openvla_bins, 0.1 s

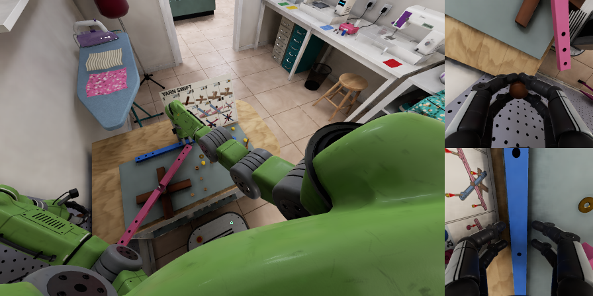R -214 -43 895, 0 51 86, 41 78 -47, 43, tips 18 -30 147, 18 29 146, -18 29 146, -18 -29 146. L -510 254 534, 0 51 86, 74 58 -34, 0, tips 19 5 146, 18 -8 145, -18 -13 147, -18 12 146. Base. Camera 782, 0 -51 -86

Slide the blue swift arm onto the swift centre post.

128 129 130 128 128 128 87 128 128 128 128 128 128 128 128 128 128 128 128 128 128 128 128 128 128 0 128 128 128 128 128 128 128 128 128 128 128 128 128 128 128
